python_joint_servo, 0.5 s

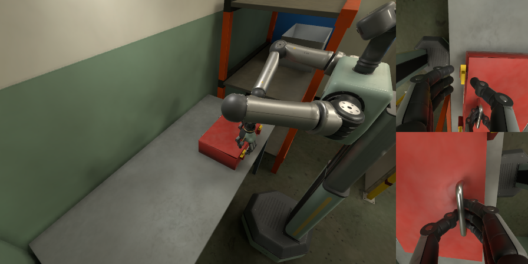R joints 98 2 -128 104 -53 -7 9, 446 -4 158, 11 0 -99, -99 0 -11, 0, tips 0 -9 144, 23 3 146, 0 4 146, -23 5 146. L joints 99 34 -123 127 -63 -10 -4, 381 158 203, 1 -1 -100, 100 -4 1, 32, tips 0 25 145, 23 -24 146, 0 -24 147, -23 -24 147. Torso joints 897. Base. Camera 187 904 1016, 42 -60 -69, -82 -57 -1
right.servo_j([1.713, 0.039, -2.230, 1.808, -0.923, -0.116, 0.152])
right.gripper.move(0.000)
right.move_thumb(0.000, -0.009, 0.144)
right.move_index(0.023, 0.003, 0.146)
right.move_middle(0.000, 0.004, 0.146)
right.move_ring(-0.023, 0.005, 0.146)
left.servo_j([1.736, 0.597, -2.144, 2.218, -1.095, -0.178, -0.066])
left.gripper.move(0.032)
left.move_thumb(0.000, 0.025, 0.145)
left.move_index(0.023, -0.024, 0.146)
left.move_middle(0.000, -0.024, 0.147)
left.move_ring(-0.023, -0.024, 0.147)
torso.move(0.897)
base.move(0.000, 0.000, 0.000)

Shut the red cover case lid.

right.servo_j([1.666, 0.060, -2.189, 1.795, -0.970, -0.148, 0.125])
right.move_thumb(0.000, 0.001, 0.140)
right.move_index(0.023, 0.000, 0.145)
right.move_middle(0.000, -0.002, 0.143)
right.move_ring(-0.023, 0.003, 0.145)
left.servo_j([1.736, 0.598, -2.145, 2.218, -1.094, -0.178, -0.068])
